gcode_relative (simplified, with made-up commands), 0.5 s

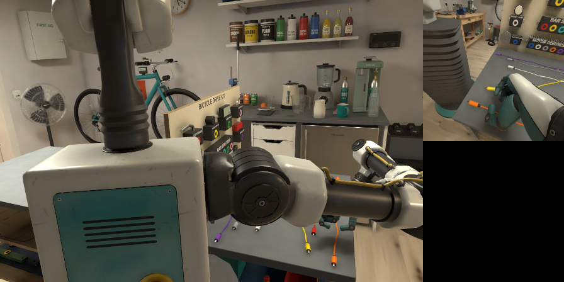R 303 -471 62, -44 24 -86, 46 89 1, 12, tips 18 28 106, 17 66 108, 6 43 74, -10 40 66, -21 39 60. Base. Camera -399 -102 560, 96 -5 -29, -7 -100 -5

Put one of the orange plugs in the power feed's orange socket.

G91 G1 X0.6 Y1.5 Z0.6 A-0.3 B0.2 C0.0 S11.9
M100 (base) -8.5 -18.7 0.0
